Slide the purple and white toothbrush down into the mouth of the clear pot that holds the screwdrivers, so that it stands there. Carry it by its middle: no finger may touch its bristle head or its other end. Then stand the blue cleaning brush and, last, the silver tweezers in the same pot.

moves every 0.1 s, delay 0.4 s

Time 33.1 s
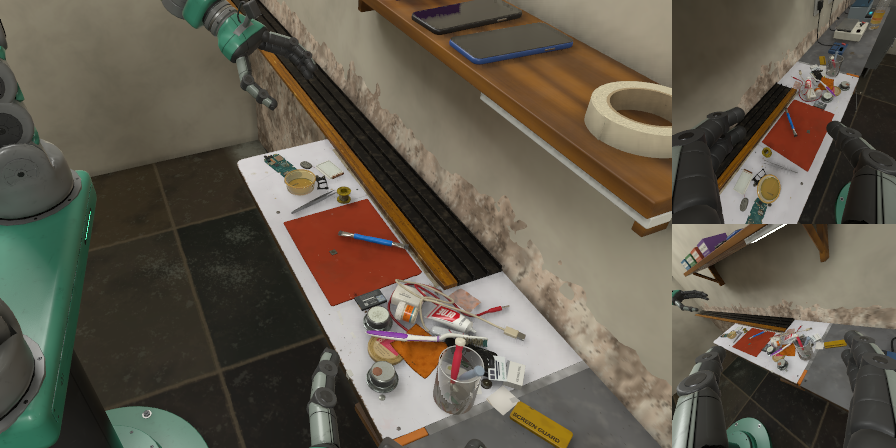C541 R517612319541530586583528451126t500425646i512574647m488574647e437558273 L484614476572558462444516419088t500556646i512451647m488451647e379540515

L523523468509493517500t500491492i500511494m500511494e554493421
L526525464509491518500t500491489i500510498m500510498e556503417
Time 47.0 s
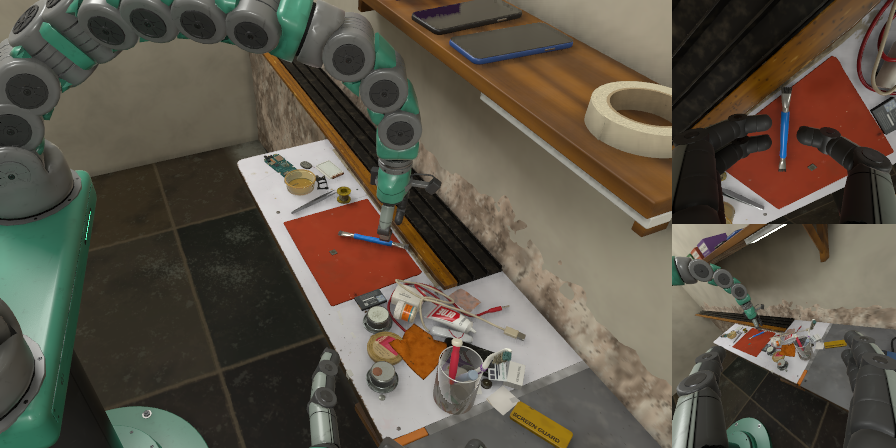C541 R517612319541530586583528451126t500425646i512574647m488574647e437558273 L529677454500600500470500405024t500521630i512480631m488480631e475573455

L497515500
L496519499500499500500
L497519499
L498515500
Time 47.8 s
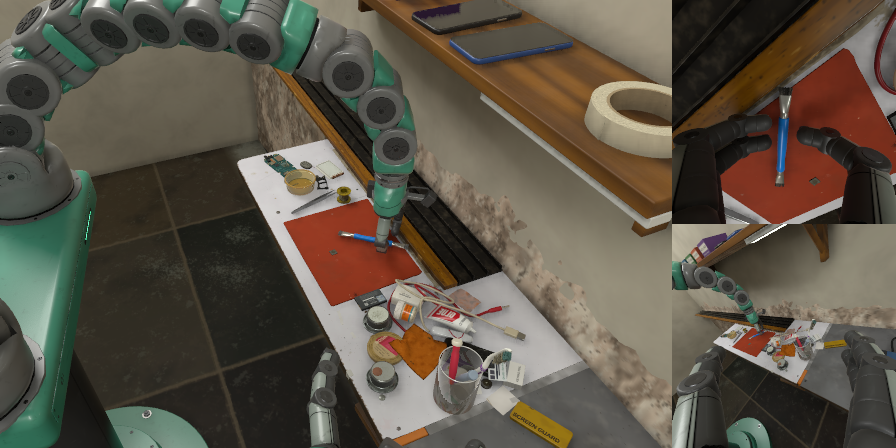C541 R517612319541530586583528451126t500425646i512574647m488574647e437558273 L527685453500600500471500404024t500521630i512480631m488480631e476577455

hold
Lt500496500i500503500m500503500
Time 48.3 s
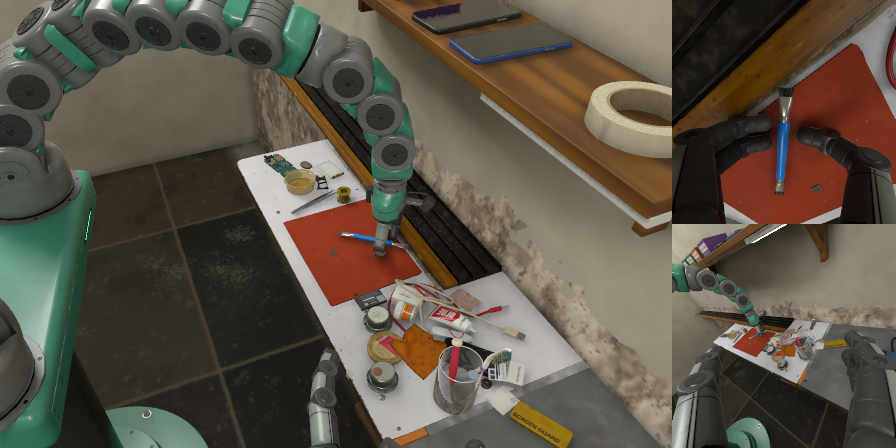C541 R517612319541530586583528451126t500425646i512574647m488574647e437558273 L527687453500600500471500404024t500521630i512480631m488480631e477579455

Lt500497499i500505499m500506499
Li500505500m500506500
Lt500497499i500505500m500505500
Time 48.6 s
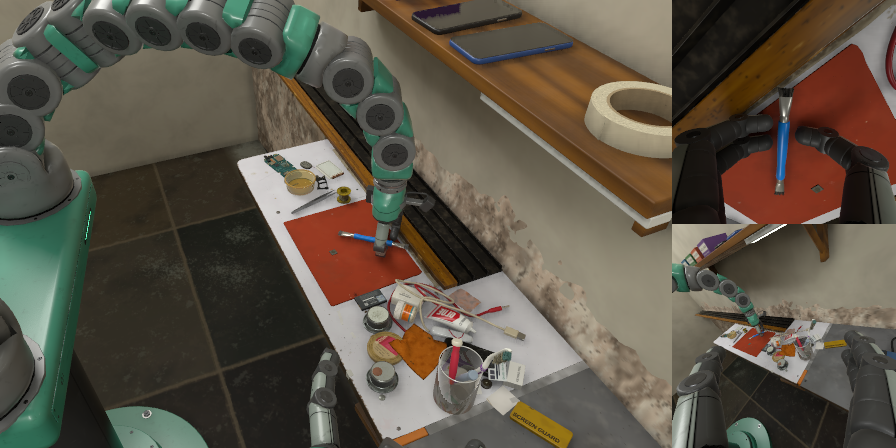C541 R517612319541530586583528451126t500425646i512574647m488574647e437558273 L527687453500600500471500404019t500518630i512482631m488482631e477579455

Lt500501499i500500499m500500499
Lt500498498i500501499m500502498
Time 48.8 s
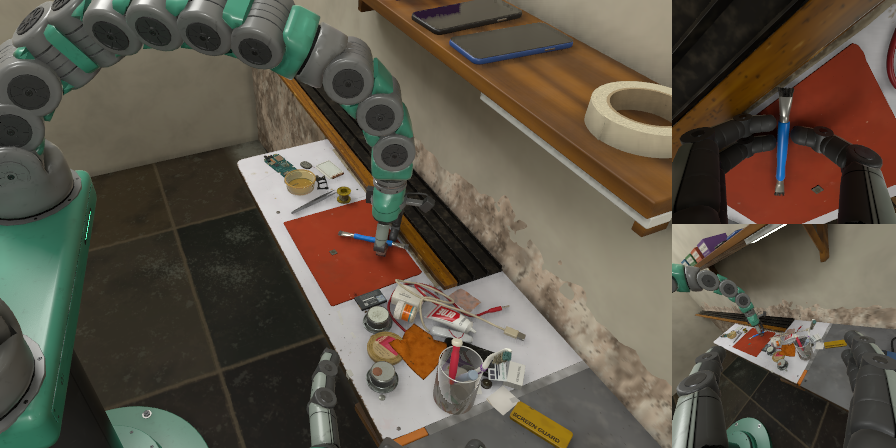C541 R517612319541530586583528451126t500425646i512574647m488574647e437558273 L527687453500600500471500404012t500515630i512485631m488486631e477579455

Lt500496497i500502498m500503497
Lt500495497i500503498m500504498
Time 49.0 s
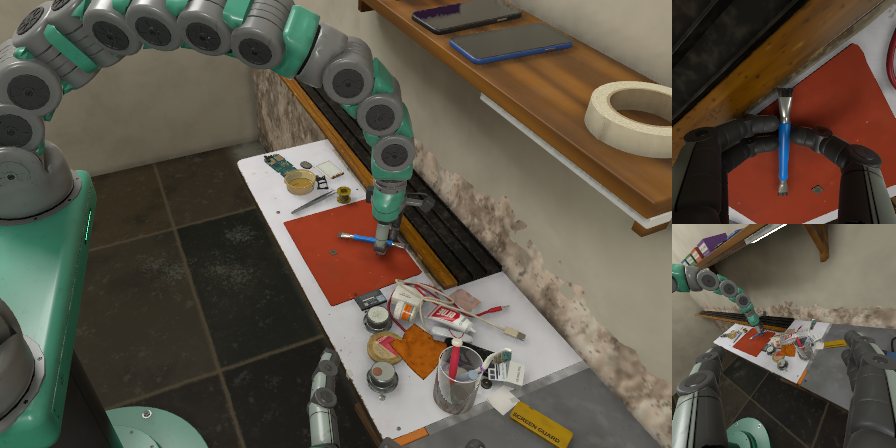C541 R517612319541530586583528451126t500425646i512574647m488574647e437558273 L527687453500600500471500404009t500514630i512488630m488489631e477579455

Lt500494497i500504498m500505498
Lt500495498
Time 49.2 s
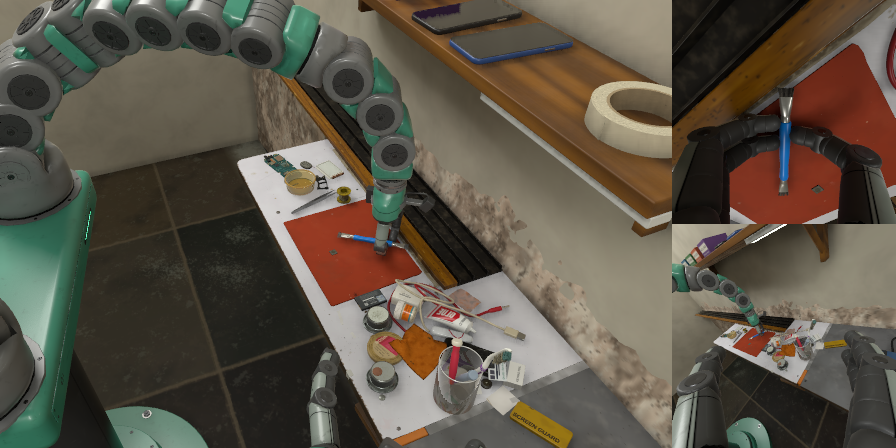C541 R517612319541530586583528451126t500425646i512574647m488574647e437558273 L527687454500600500471500404008t500514630i512489631m488489631e477579455

L501499499
L501493498i500504499
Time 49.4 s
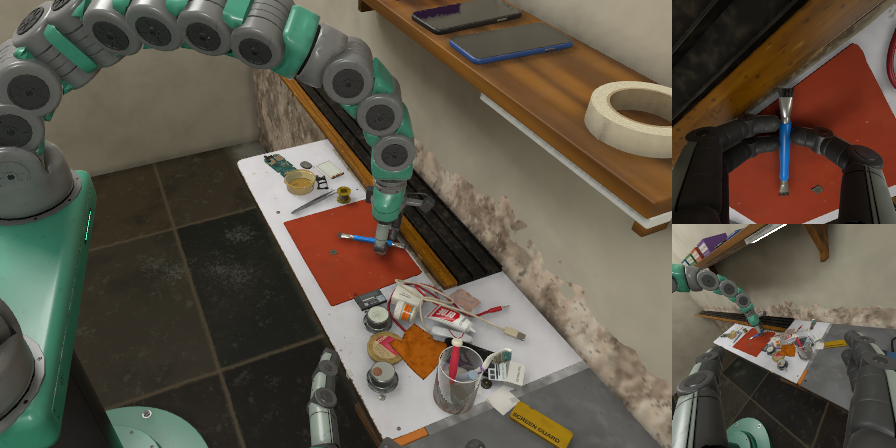C541 R517612319541530586583528451126t500425646i512574647m488574647e437558273 L527687453500600500471500404008t500514629i512488630m488489630e477579455

L500485497500500498500
L499477493500500496500
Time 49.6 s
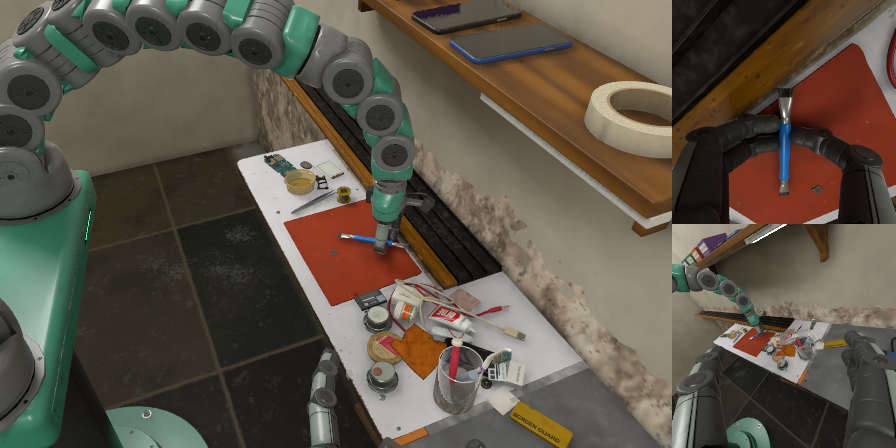C541 R517612319541530586583528451126t500425646i512574647m488574647e437558273 L527687453500600500471500404007t500514629i512489630m488490630e477579455

L499470487500500494500t500495498i500504499m500505498
L499462479500500491500
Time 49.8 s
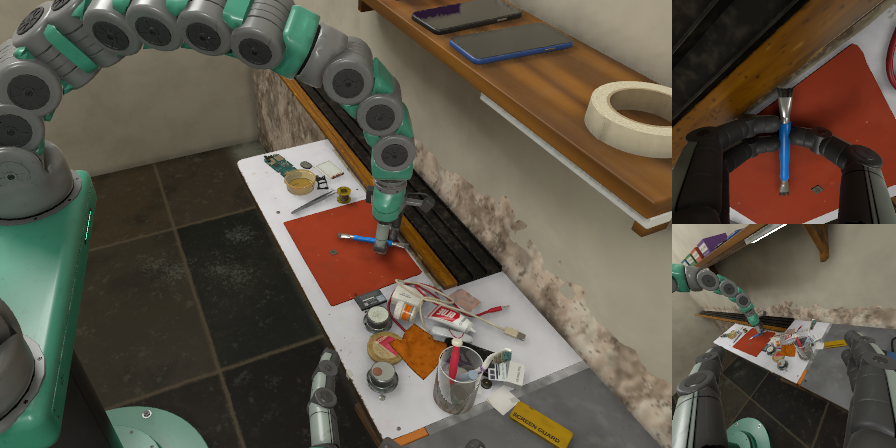C541 R517612319541530586583528451126t500425646i512574647m488574647e437558273 L527687453500600500471500404007t500513629i512489630m488490630e477579455

L497459471499501488500i500504498
L499458465499500483500
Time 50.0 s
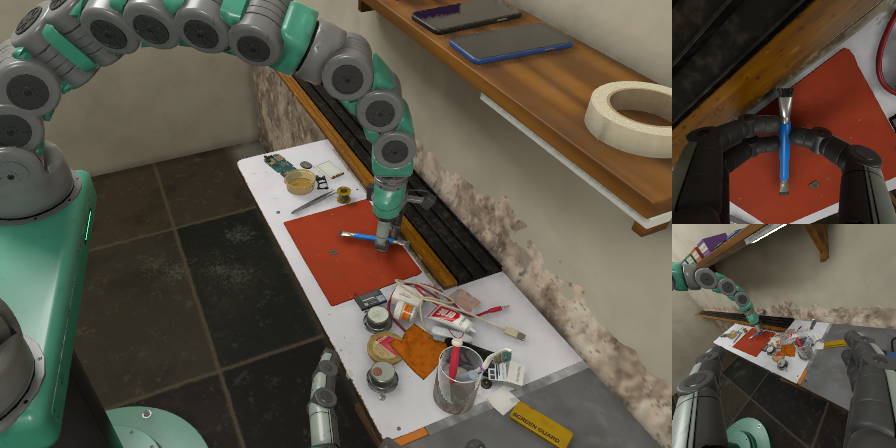C541 R517612319541530586583528451126t500425646i512574647m488574647e437558273 L527684453501600500471500404006t500513629i512489630m488490630e475576454

L498461462499499481500
L498463459500499478500
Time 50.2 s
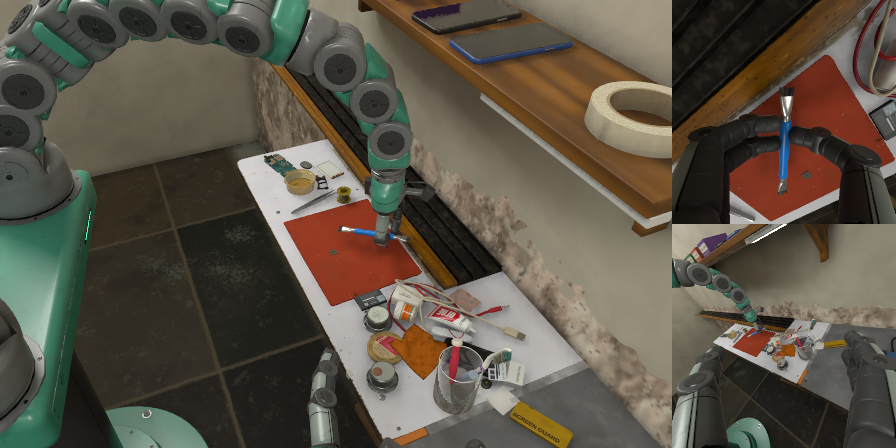C541 R517612319541530586583528451126t500425646i512574647m488574647e437558273 L527677450506600500471501404006t500513629i512490630m488490630e472571450

L499465457500498476500
L499471458500497475500e456489457
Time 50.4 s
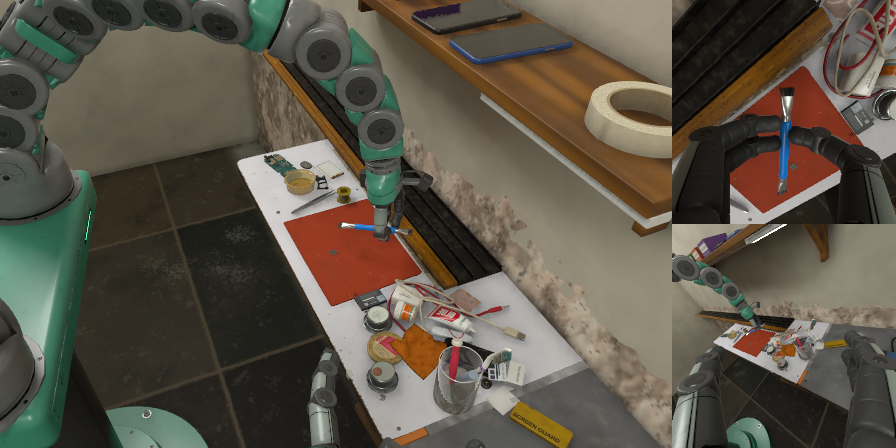C541 R517612319541530586583528451126t500425646i512574647m488574647e437558273 L527668444515599499471503404005t500513629i512490630m488490631e465563442

L501474460500497474500e462494463
L502478461500496475500
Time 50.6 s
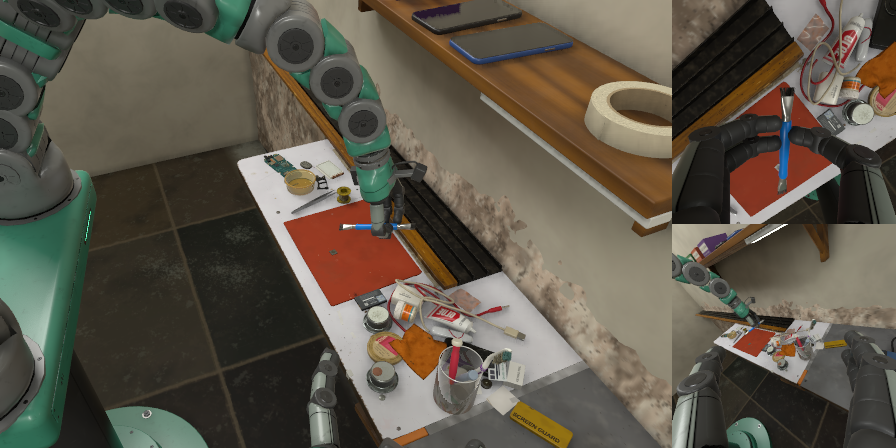C541 R517612319541530586583528451126t500425646i512574647m488574647e437558273 L527660436529596498472507404005t500513629i512490630m488490631e456555433

L502481460501496475500
L504483458501496473500e478517460
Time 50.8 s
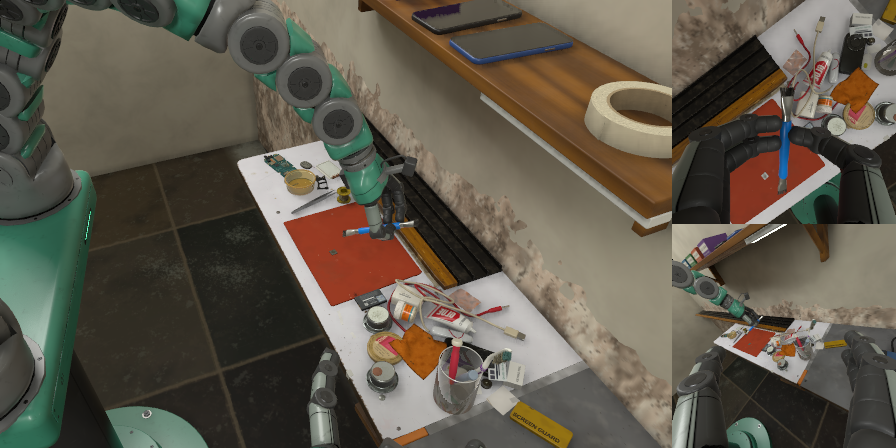C541 R517612319541530586583528451126t500425646i512574647m488574647e437558273 L527652426546589498475511404005t500513629i512490630m488490631e446551424

L507483453501496470500e479531448
L510484448502495469500e483542440
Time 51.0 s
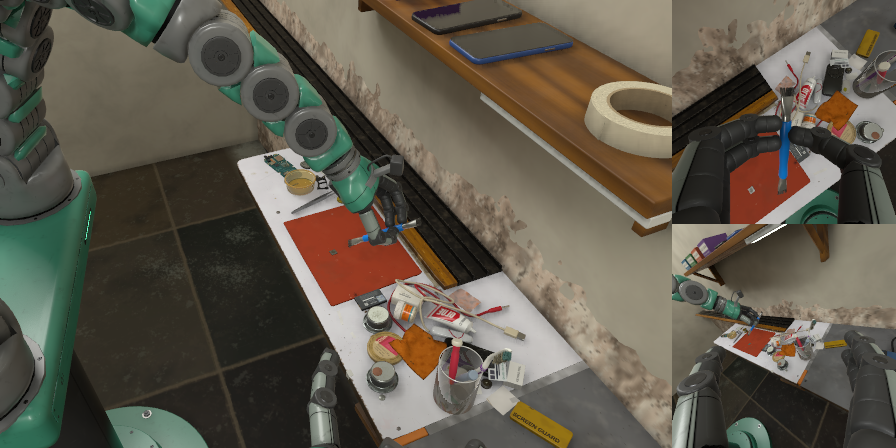C541 R517612319541530586583528451126t500425646i512574647m488574647e437558273 L528646418562579499479515403005t500513629i512490630m488491631e438549417

L512489446503495470500
L514493447503496473500
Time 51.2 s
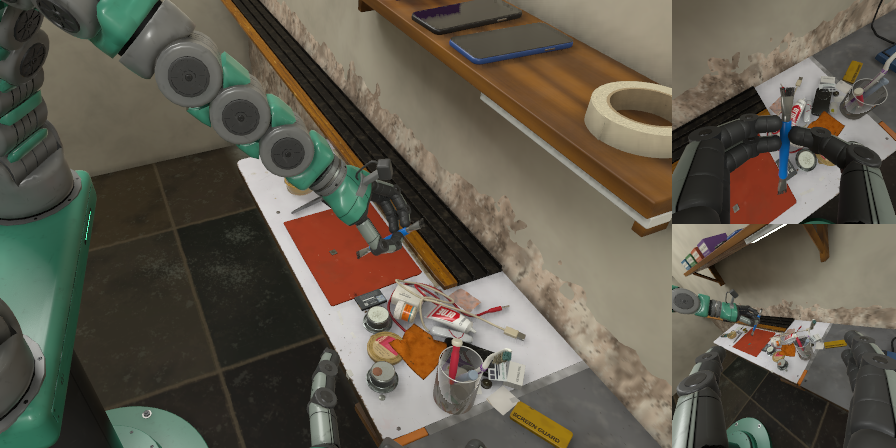C541 R517612319541530586583528451126t500425646i512574647m488574647e437558273 L529641410575566501485518403005t500513629i512490630m488491631e433550410

L518499446502497478500
L521503448501497483500
